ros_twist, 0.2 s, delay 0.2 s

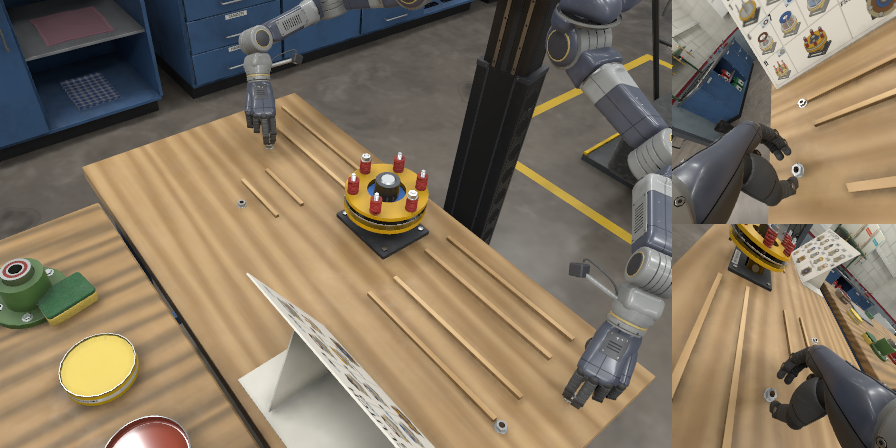R 460 -360 41, 0 0 -100, 62 79 0, 32, tips 15 23 124, 24 70 125, 6 70 125, -10 40 66, -22 39 59. L 577 570 41, 0 0 -100, -99 -12 0, 32, tips 15 -23 124, 23 -70 125, 7 -70 126, -10 -41 66, -21 -39 60. Base. Camera 1248 575 896, -54 -47 -70, -68 73 4

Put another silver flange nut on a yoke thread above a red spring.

right_twist: {linear: {x: -0.002, y: -0.001, z: -0.047}, angular: {x: 0.00, y: 0.00, z: 0.00}}
right_gripper: {position: 0.032}
right_thumb: {thumb_x: 0.000, thumb_y: 0.000, thumb_z: 0.000}
right_index: {index_x: 0.000, index_y: 0.000, index_z: 0.000}
right_middle: {middle_x: 0.000, middle_y: 0.000, middle_z: 0.000}
right_ring: {ring_x: 0.000, ring_y: 0.000, ring_z: 0.000}
right_little: {little_x: 0.000, little_y: 0.000, little_z: 0.000}
left_twist: {linear: {x: -0.002, y: 0.002, z: -0.046}, angular: {x: 0.00, y: 0.00, z: 0.00}}
left_gripper: {position: 0.032}
left_thumb: {thumb_x: 0.000, thumb_y: 0.000, thumb_z: 0.000}
left_index: {index_x: 0.000, index_y: 0.000, index_z: 0.000}
left_middle: {middle_x: 0.000, middle_y: 0.000, middle_z: 0.000}
left_ring: {ring_x: 0.000, ring_y: 0.000, ring_z: 0.000}
left_little: {little_x: 0.000, little_y: 0.000, little_z: 0.000}
cmd_vel: {linear: {x: 0.000, y: 0.000}, angular: {z: 0.00}}
